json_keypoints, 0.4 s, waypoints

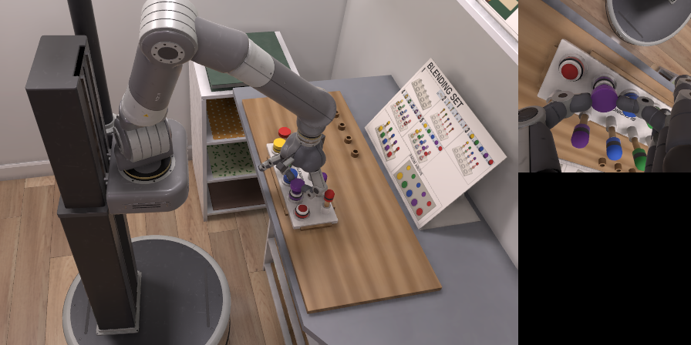R 457 -59 82, -2 3 -100, -59 81 3, 32, tips 0 -29 158, 30 107 171, 0 26 159, -30 101 174. Base. Camera 179 -943 1098, 13 67 -73, 99 -12 7
{"arm": {"points": [459.0, -62.4, 201.6, 472.3, -80.3, 80.9, 441.5, -38.3, 82.5], "thumb": [0.0, -29.3, 157.7], "index": [30.3, 107.0, 170.9], "middle": [0.0, 26.2, 159.0], "ring": [-30.3, 101.5, 174.3]}, "base": [0.0, 0.0, 0.000]}

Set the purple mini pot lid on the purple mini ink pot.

{"arm": {"points": [461.1, -60.5, 197.6, 469.9, -72.3, 77.1, 448.1, -42.5, 78.2], "thumb": [0.0, -16.3, 152.5], "index": [30.3, 106.7, 171.1], "middle": [0.0, 7.2, 150.0], "ring": [-30.3, 107.5, 170.1]}, "base": [0.0, 0.0, 0.001]}
